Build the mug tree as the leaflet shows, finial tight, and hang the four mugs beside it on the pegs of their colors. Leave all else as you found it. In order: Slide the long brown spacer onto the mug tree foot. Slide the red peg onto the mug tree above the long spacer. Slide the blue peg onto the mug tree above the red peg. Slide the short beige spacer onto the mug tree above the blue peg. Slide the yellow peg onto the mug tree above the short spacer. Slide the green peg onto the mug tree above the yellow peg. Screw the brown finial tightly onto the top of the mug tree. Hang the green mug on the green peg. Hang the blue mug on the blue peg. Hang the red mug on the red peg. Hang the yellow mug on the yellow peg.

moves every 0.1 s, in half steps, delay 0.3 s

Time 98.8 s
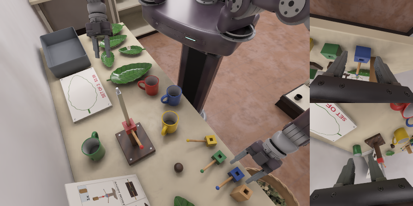C556 R445618388504571430600500505035e446509430 L574669282447580472547500412066e601555310

hold
hold
hold
L499498503500500500460
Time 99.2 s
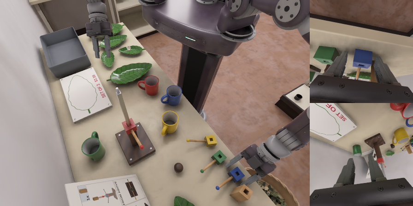C556 R445618388504571430600500505035e446509430 L571673281447580471547500412066e598559309

L499498503500500500460
L499498503500500500460
L501498502500500500490
L501498502500500500490
L501498502500500500490
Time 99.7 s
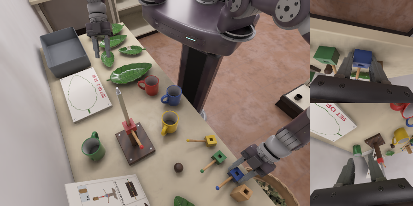C556 R445618388504571430600500505035e446509430 L571673281447580471547500412037e598558309

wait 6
L499498503
L498498504
hold
hold
hold
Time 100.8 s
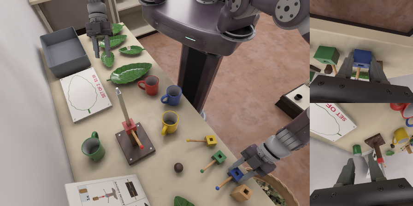C556 R445618388504571430600500505035e446509430 L571673281447580472547500412037e598558309

L501484502
L498468504500502500500
L482450508500508500500
L461442516498518501500
L435442524498528501500
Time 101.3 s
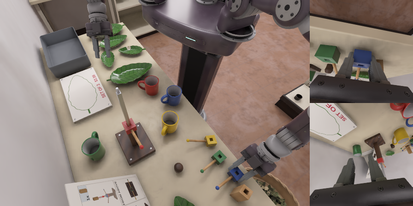C556 R445618388504571430600500505035e446509430 L571671281447580472547500412037e598557309

L416444530500536500500
L406446534500540500500
L406448534501542502500
L408450533501542502500
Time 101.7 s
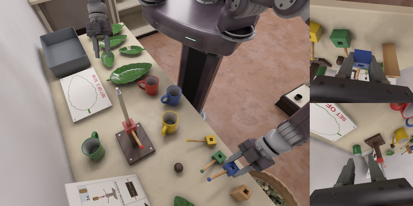C556 R445618388504571430600500505035e446509430 L561660285444580479534499406037e593547309

L416452530501538502500
L438462525501528502500
L461476516501518502500
L482488508500510500500
